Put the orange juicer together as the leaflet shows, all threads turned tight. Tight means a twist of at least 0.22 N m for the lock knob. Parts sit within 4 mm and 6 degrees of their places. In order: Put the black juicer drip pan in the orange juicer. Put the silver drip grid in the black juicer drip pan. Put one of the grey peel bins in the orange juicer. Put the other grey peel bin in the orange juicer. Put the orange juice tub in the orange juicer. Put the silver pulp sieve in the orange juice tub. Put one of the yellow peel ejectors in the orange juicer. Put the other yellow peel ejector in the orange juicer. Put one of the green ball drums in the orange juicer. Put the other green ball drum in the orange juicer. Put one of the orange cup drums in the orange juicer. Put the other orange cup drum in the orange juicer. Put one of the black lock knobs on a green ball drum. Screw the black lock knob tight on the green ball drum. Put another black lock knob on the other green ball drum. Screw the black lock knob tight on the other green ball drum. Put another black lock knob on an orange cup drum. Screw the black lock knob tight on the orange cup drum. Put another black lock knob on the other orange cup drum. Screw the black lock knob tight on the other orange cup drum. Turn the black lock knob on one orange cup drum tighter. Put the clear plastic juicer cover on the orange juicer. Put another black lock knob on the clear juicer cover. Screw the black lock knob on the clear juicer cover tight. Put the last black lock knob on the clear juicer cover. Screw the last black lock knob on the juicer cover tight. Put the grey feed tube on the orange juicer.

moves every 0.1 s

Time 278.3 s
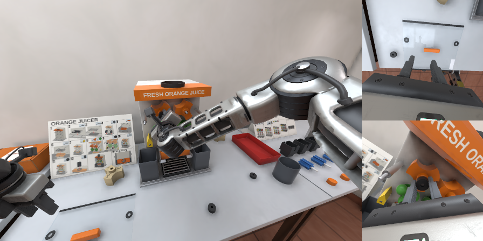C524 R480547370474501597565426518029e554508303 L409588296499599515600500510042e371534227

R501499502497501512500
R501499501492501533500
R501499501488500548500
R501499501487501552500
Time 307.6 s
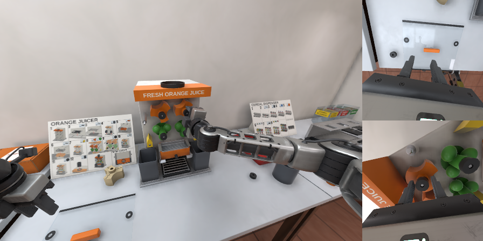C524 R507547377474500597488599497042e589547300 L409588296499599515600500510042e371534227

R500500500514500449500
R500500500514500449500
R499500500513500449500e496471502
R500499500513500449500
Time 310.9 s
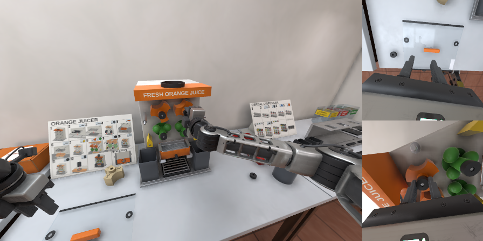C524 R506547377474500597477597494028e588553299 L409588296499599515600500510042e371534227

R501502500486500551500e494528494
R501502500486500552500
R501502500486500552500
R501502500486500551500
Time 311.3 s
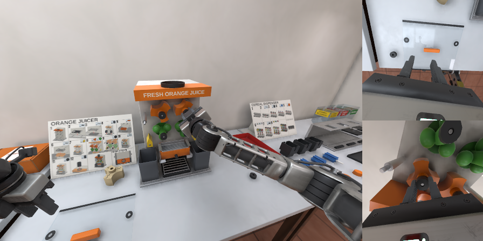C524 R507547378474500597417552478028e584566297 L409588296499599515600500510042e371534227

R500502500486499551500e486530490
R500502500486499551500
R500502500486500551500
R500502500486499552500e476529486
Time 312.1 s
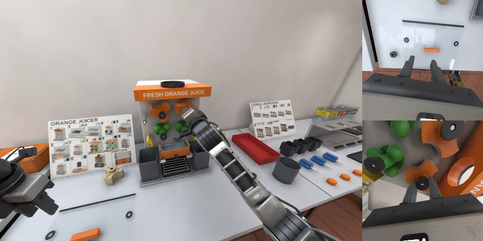C524 R507547378474500597450415487028e563590285 L409588296499599515600500510042e371534227

R499501500489500541500
R499501500494500522500
hold
hold
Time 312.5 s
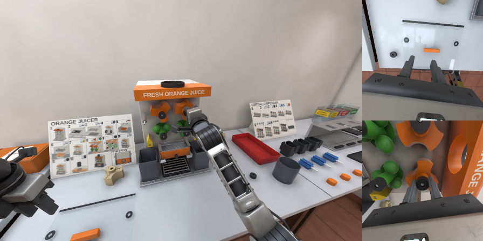C524 R507547378474500597482402496028e555593282 L409588296499599515600500510042e371534227

R499501500499500503513
hold
hold
hold
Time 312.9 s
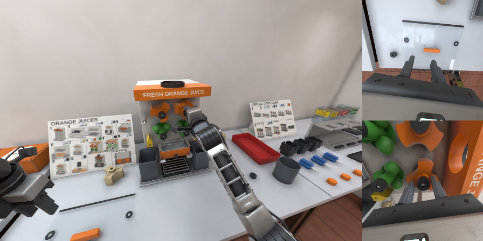C524 R507548378474501597484401496041e555594281 L409588296499599515600500510042e371534227

R500499498
R501500493
R503500487e507505494
R504500485
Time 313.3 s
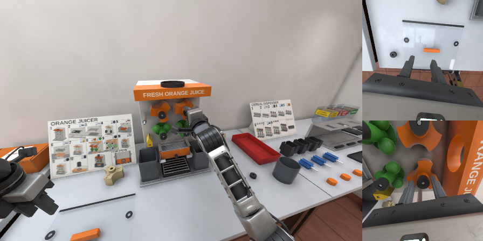C524 R508547375474501597484401496041e556595280 L409588296499599515600500510042e371534227

R504500487
R502500492
hold
hold
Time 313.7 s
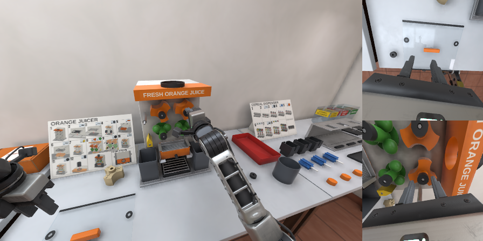C524 R509547371474501597484401496041e557596278 L409588296499599515600500510042e371534227

hold
R496492499501500497460
R491485498502500495460
R489482498502499494476
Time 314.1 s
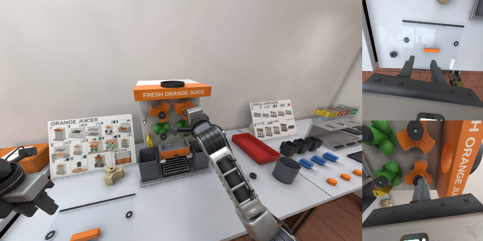C524 R506543371474500597480402495000e556595280 L409588296499599515600500510042e371534227

R489482499502499494500
R489483502502500494500
R489485506501500495500
R490491514501500497500
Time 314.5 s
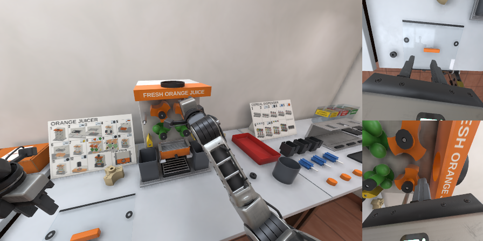C524 R502536372473500596472404492000e553590286 L409588296499599515600500510042e371534227

R491497522e496487512
R493500524
R494500521
R496500513
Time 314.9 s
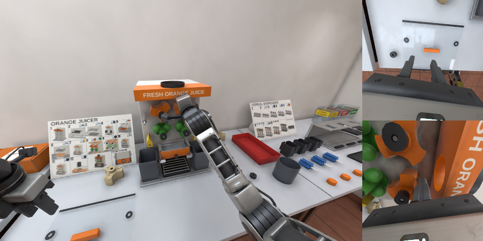C524 R498537382473500596472404492000e551585290 L409588296499599515600500510042e371534227

R499500505
R500499501
hold
R500500500
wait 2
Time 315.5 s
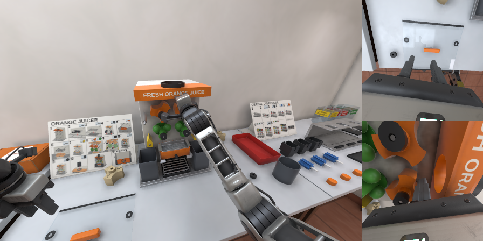C524 R498536382473500596472404492000e550584291 L409588296499599515600500510042e371534227

R500502500
R499504500
R499506500
R499506500
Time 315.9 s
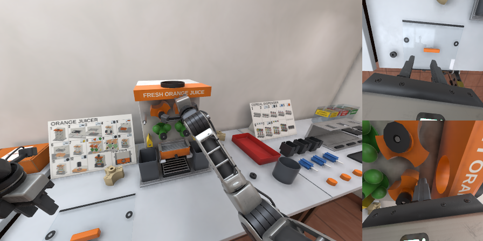C524 R498538382473499596472404492000e550585290 L409588296499599515600500510042e371534227

R499505500
R499507500499500499500
hold
R499507500
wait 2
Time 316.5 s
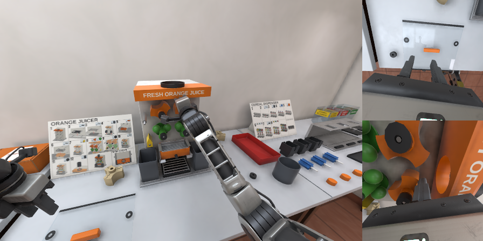C524 R498538383474498596472405491000e550585290 L409588296499599515600500510042e371534227

R501501496
R504497491
R507497481
R510499475
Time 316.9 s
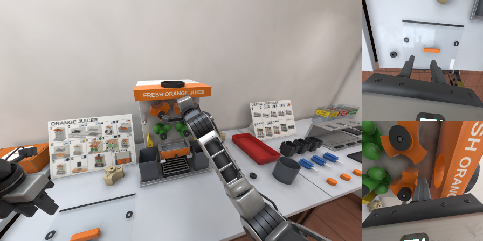C524 R500537377473500596471405492000e551587289 L409588296499599515600500510042e371534227

R512505476e513512489
R512509482
R508507490
hold
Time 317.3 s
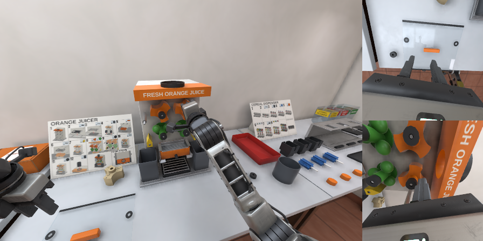C524 R504540370473500596471405492000e556591284 L409588296499599515600500510042e371534227

hold
hold
hold
R504507501500500499540
R508513502501500498540
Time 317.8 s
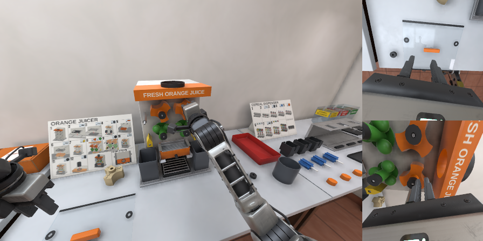C524 R505541370473500596470405492009e557592284 L409588296499599515600500510042e371534227

R510516503501500497535
R509515504501500497500
R505511508500500498500
R500506512500500499500
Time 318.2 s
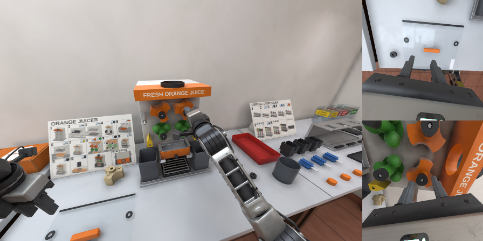C524 R508547373473500596467406491044e561594281 L409588296499599515600500510042e371534227

R497501513
R497500512
R498500508
hold
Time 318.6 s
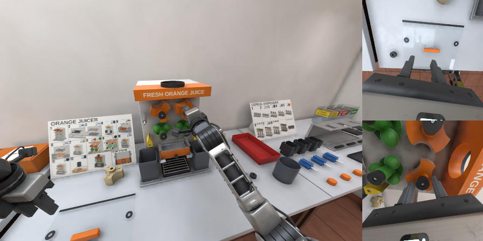C524 R507547377473500596467406491044e559592283 L409588296499599515600500510042e371534227

hold
R500500500
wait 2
R500500500500500499460
R500500500500500499460
R500500500500500500460
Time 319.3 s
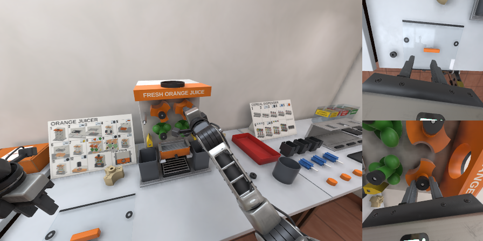C524 R507547378473500596466406491030e559592283 L409588296499599515600500510042e371534227

R500500500500500500490
R500500500501500497490e505498502
R500500500505500482490e518491507
R500500500510500464500
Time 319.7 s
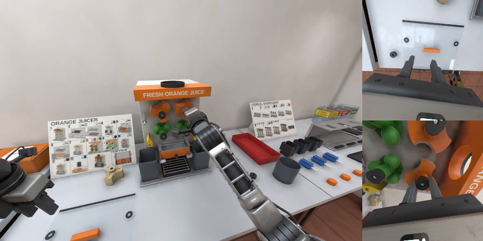C524 R507547378473500596463408490030e562590284 L409588296499599515600500510042e371534227

R500501500513500454500
R500501500513500453500
R501501500512500455500e529475514
R501502500511500460500
